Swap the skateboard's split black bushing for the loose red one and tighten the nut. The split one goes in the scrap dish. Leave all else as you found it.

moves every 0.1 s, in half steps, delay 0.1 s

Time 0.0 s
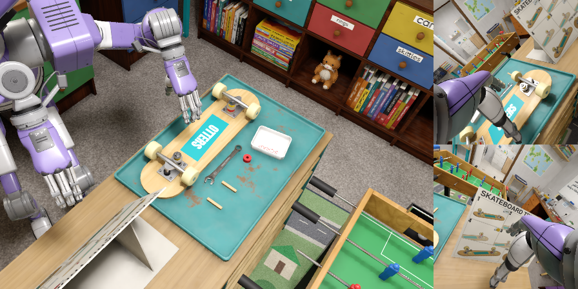C553 R438683362500600500554500416096t515488623i521606624m504606625r487607622e361641342 L493706439500600500446500584096t515512623i521394624m504394625r487393622e465707512

hold
R500496500 L500496500
R500488500e500494500 L500488500e500490500
R500476500e500486502 L500478500e500478502
R500466502e499476504 L500468500e498468502
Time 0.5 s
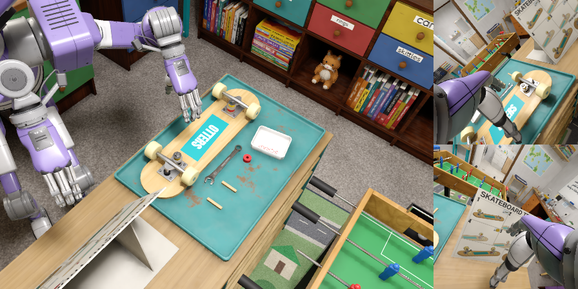C553 R438681362500600500554500416096t515488623i521606624m504606625r487607622e361641342 L493704439500600500446500584096t515512623i521394624m504394625r487393622e465706512

R498460500e499466504 L498460500e500460502
R500450500e497458507 L500448500e502452502
R500442500e497454508 L500442500e508446501
R500440500e497454508 L500440500e508446501
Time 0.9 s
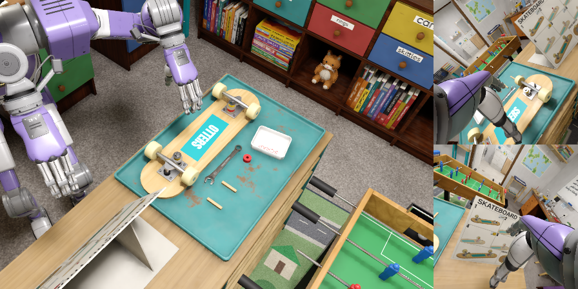C553 R438671362500600500554500416096t515488623i521606624m504606625r487607622e361634343 L493694439500600500446500584096t515512623i521394624m504394625r487393622e465698512

R500446500e495454507 L500448500e504450501
R500450500498500498500e497454507 L500450500498500498500e502452502
R500456500e497458507 L500456500e500458502
R500460500500500500500e497464505 L500460500500500500500e502460500
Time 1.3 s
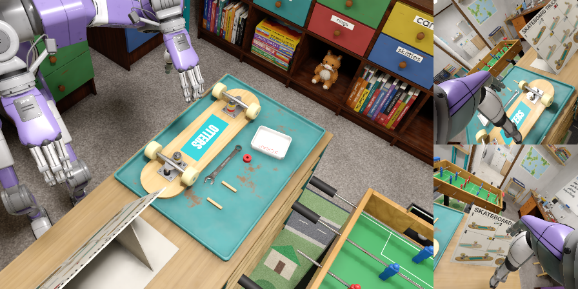C553 R438660362501600499554499416096t515488623i521606624m504606625r487607622e360624345 L493684439501600499446501584096t515512623i521394624m504394625r487393622e467687512

R500458500e497460505 L500456500e504456499
R500456500e497458507 L500454500e504456499
R500456500e497458507 L500456500e502458500
R500456502e497458507 L500456500e502458500
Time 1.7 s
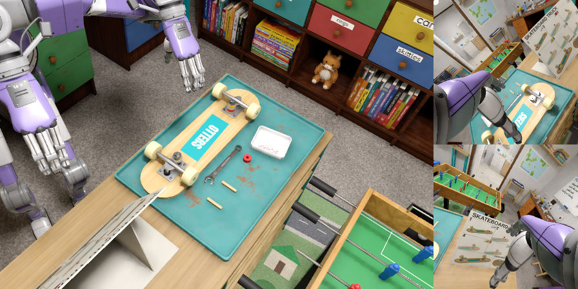C553 R438651362500600499554499416096t515488623i521606624m504606625r487607622e359616346 L493674439500600499446501584096t515512623i521394624m504394625r487393622e467678512

R500458500e497458507 L500458500e500458502
R500458500e495456507 L500458500e500458502
R500458500e495458507 L500458500e498458500
R500450500e495454509 L500452500e500454500
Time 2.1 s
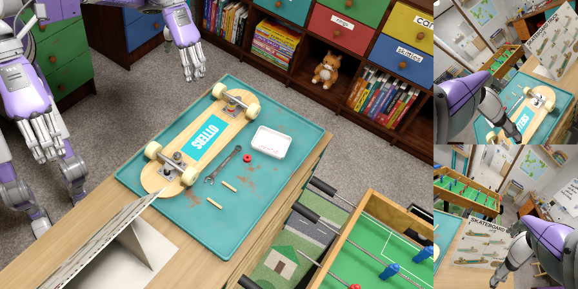C553 R438642362500600500554499416096t515488623i521606624m504606625r487607622e359607347 L493666439500600499446501584096t515512623i521394624m504394625r487393622e468669512

R500450500e495452509 L500452500e500452502
R500452500e493450509 L500452500e498452502
R500460500e493454509 L500458500e496454503
R500462500e493454509 L500462500e493456505
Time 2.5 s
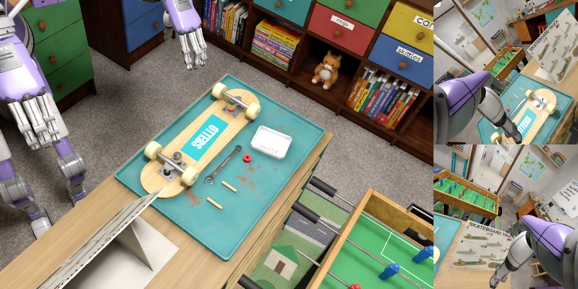C553 R438633362500600500554499416096t515488623i521606624m504606625r487607622e358598349 L493656439500600499446501584096t515512623i521394624m504394625r487393622e468660512

R500472498e493462509 L500472500e489462506
R500486498e495476507 L500482500e492474503
R502498498 L502496500
R502504500
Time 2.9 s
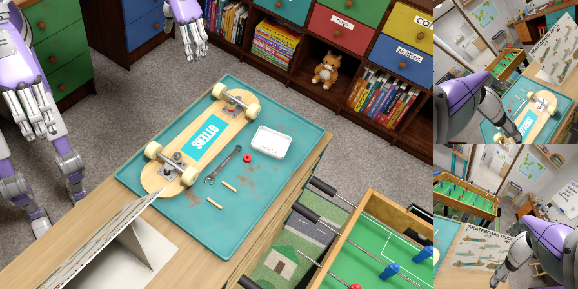C553 R438628362500600500554500416096t515488623i521606624m504606625r487607622e356590351 L493651439500600500446500584096t515512623i521394624m504394625r487393622e466652513

R500498500500500500500 L500498500500500500500
hold
hold
hold
Li499500500m500505500r500501500
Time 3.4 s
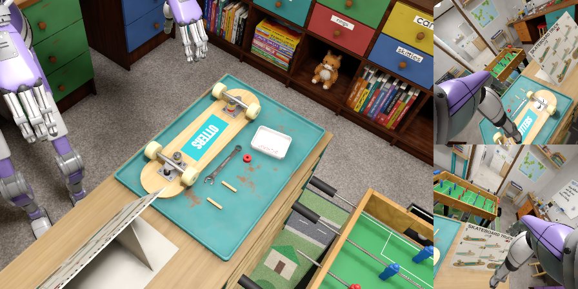C553 R438628362500600500554500416096t515488623i521606624m504606625r487607622e356590350 L493651439500600500446500584096t515512623i521394624m504394625r487393622e466652513

Li497500500m500529496r500518501
Li496500500m501553477r501547490
Li495500500m502552460r502562461
Lm502531456r502544450
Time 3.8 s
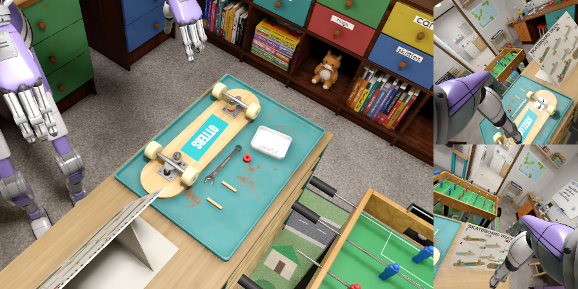C553 R438628362500600500554500416096t515488623i521606624m504606625r487607622e356590350 L493651439500600500446500584081t515512623i518395624m505437612r488428618e466652513

Lm501511471r502518457
hold
hold
Lr500500498
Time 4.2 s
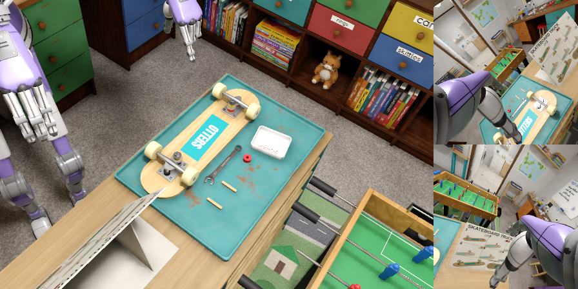C553 R438628362500600500554500416096t515488623i521606624m504606625r487607622e356590350 L493651439500600500446500584072t515512623i515395624m506457575r490460567e466652513

hold
Ri501500500m501500500r500484501
Ri502500500r500456492
Ri502500500m502500500r502438465
Rr503453448
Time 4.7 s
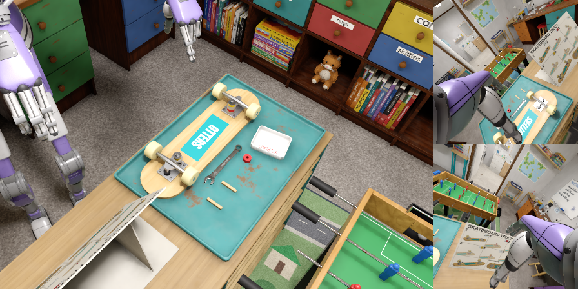C553 R438628362500600500554500416096t515488623i522605624m505606625r487574619e356590350 L493651439500600500446500584072t515512623i515395624m506457574r490460566e466652513

Rr502479458
hold
Rr500499493
Rr500500496
